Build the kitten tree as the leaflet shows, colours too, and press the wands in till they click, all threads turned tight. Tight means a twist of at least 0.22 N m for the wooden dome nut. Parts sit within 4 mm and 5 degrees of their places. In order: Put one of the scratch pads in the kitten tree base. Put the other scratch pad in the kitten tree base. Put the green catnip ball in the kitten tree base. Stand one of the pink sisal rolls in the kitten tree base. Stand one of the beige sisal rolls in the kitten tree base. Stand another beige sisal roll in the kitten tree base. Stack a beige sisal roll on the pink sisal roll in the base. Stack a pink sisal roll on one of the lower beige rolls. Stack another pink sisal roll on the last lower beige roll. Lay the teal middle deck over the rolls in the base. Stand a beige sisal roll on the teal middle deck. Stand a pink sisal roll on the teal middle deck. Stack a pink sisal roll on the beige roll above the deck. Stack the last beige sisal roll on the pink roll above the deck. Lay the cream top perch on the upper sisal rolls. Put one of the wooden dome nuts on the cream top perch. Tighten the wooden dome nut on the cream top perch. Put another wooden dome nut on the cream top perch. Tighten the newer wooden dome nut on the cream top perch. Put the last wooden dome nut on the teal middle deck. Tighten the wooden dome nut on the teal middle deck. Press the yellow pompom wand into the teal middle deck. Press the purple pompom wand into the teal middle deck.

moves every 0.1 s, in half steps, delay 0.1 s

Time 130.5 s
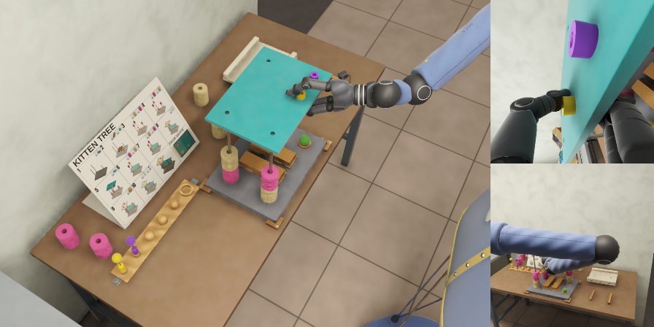C556 R533782503404521518521598499007t500487674i515517676m485516676e697713543

R502504496
hold
hold
hold
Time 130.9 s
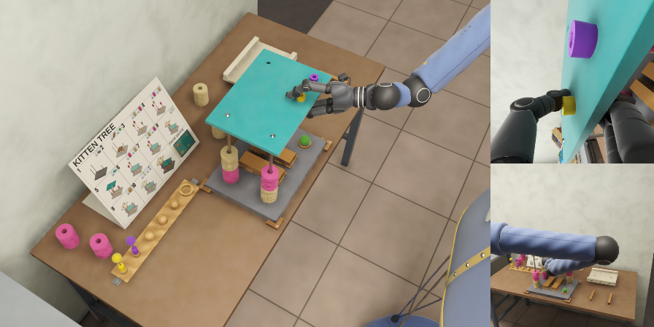C556 R533784503404521518521598499007t500487674i515517676m485516676e696714543

R501512498
R501530498498500504500
R503550499e474524504
R503562499e467528505
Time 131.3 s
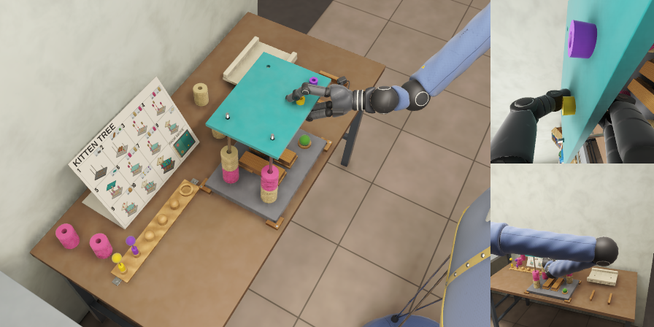C556 R533788503404521517521598499007t500487674i515517676m485516676e694715543

R502566496
R502568496501502503500
R503566497
R503564497
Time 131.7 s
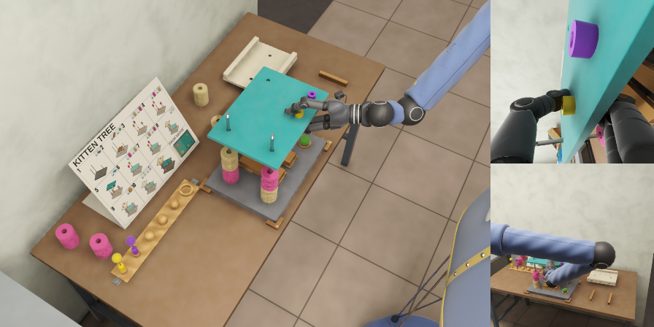C556 R533803503404521517521598499007t500486674i515516675m485515676e687723544

R503560497
R503550499
R503534499
R503522499
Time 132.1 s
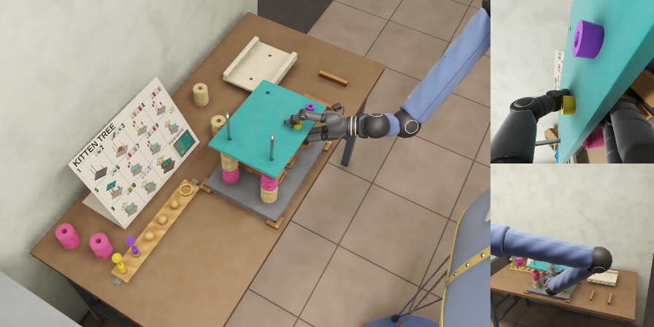C556 R533818503404520517520598498007t500486674i515517676m485514676e681731543

R503516499
R503516499
R503516499
R503516499
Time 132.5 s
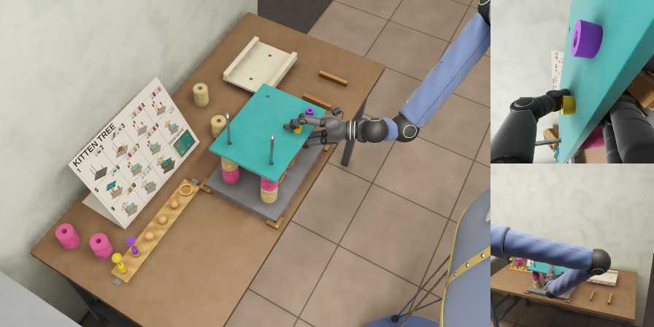C556 R534823503404520517520598498007t500486674i515516675m485515676e679735543

R503514499
R503512499
R502506501e490500502
R503502499e493500501
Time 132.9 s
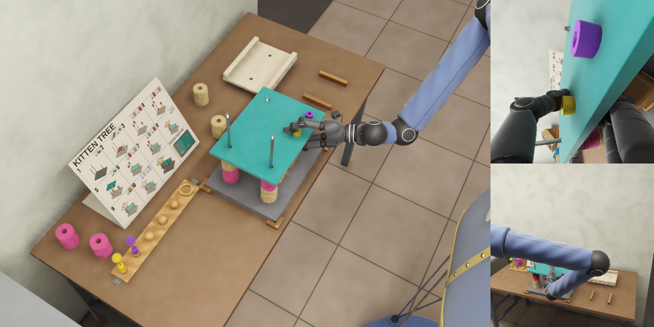C556 R534827503404520518520598498007t500486674i515516676m485514676e678737542

R501500498
hold
hold
R503494499
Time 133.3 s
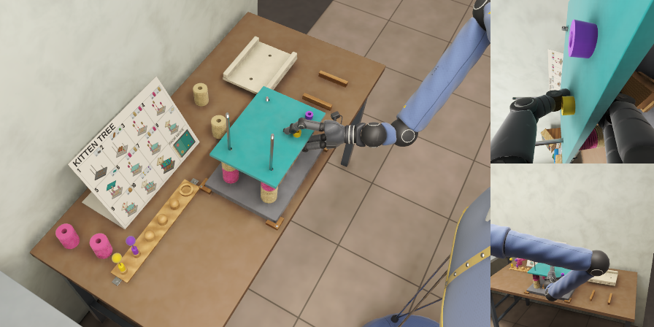C556 R534827503404520518521598499007t500486674i515516676m485515676e677738542

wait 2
R501496498500500500500t500508497i500492497m500489495
Rt500499500i500499500m500499500
R501496498499500502500t500498500i500501500m500501500
Rt500497500i500502500m500502500
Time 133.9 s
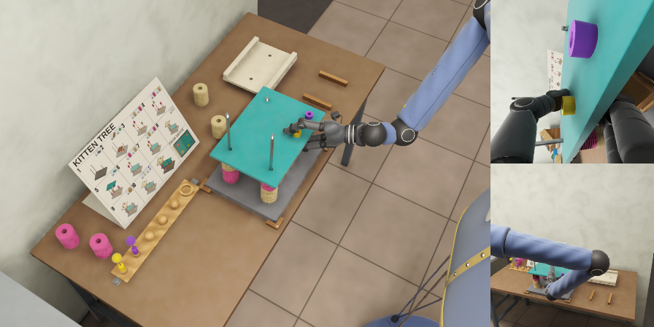C556 R534828503404521518521598499008t500485674i515517676m485516676e677737543

R501496498t500497500i500503500m500503500
Rt500490500i500509500m500508500
Rt500481502i500521501m500520501
Rt500481502i500518502
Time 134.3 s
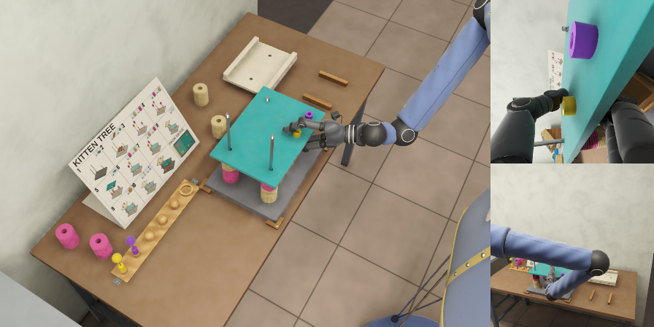C556 R534827503404521518521598498015t500482674i515520676m485519676e677737542

Rt500486501i500511501m500513501
hold
Rt500497500i500501500
hold
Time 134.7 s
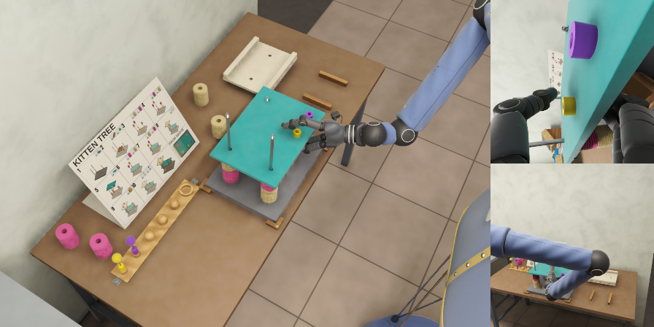C556 R534827503404520518520598498054t500461676i515538678m485538678e677738542

R511496496
R527494493
R547492489
R567492484
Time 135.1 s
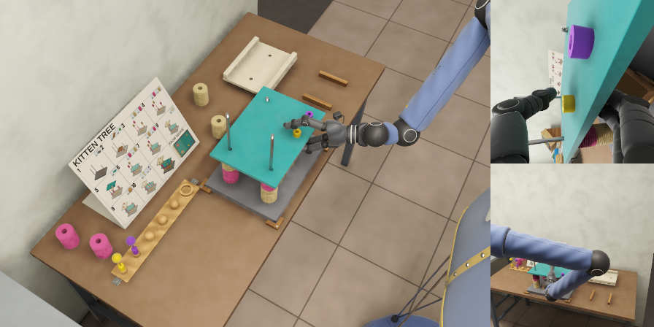C556 R536827503404521518521598499055t500460676i515538678m485538678e678737542

R578492483
R581490482
R577486485498502499500t500492500i500508500m500508500
R576480488496504494500
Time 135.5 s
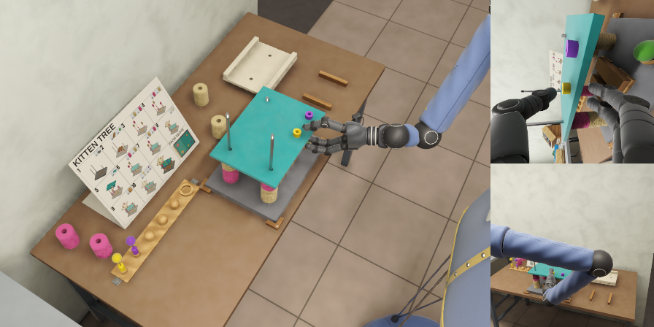C556 R552826500404521518521598498055t500460676i515538678m485538678e687733542

R556464502495508491500
R527440523492512488500
R492426541488516483500
R466422550486518483500
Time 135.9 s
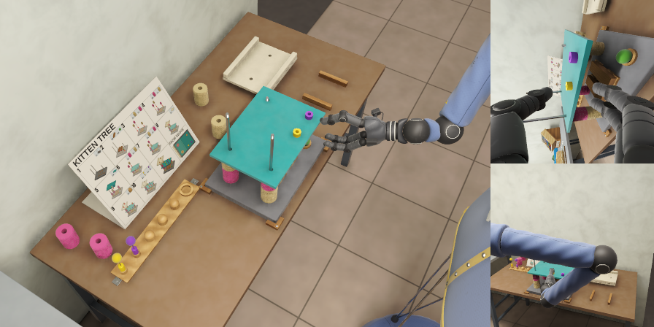C556 R564818501407528523527596493070t500453676i515546678m485546678e698721541

R455428550484516482500
R452440546484516482500
R453448545486516483500
R452458542487514485500
